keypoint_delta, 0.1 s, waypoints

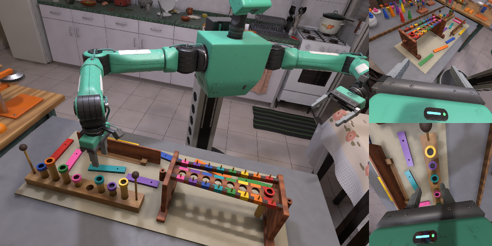R -235 596 559, 1 100 1, -21 1 -98, 50. L 601 453 734, -76 59 -29, -36 0 93, 110. Base. Camera 811, 6 60 80, 100 -10 0

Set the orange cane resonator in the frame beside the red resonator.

R353523519498500500499500500 L500500500 B500500500
